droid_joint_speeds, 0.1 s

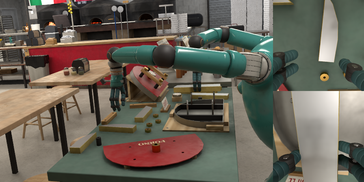R joints 123 38 -78 105 -79 94 157, 413 2 145, 7 -13 -99, -43 89 -15, 51, tips 0 -33 145, 12 35 147, -12 35 147. L joints 112 73 -90 64 -74 88 -57, 601 406 129, 0 0 -100, 33 -94 0, 62, tips 0 41 146, 12 -39 147, -12 -39 147. Torso joints 420. Base. Camera -376 1468 522, 62 -75 -22, -78 -62 -8

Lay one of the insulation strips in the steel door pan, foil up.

[0.00, 0.01, 0.00, 0.02, 0.00, 0.00, 0.01, 0.71, 0.000, 0.000, 0.000, 0.000, 0.000, 0.000, 0.000, 0.000, 0.000, 0.01, 0.01, 0.00, 0.02, 0.00, 0.00, 0.01, 0.50, 0.000, 0.000, 0.000, 0.000, 0.000, 0.000, 0.000, 0.000, 0.000, 0.000, -0.010, -0.008, -0.15]
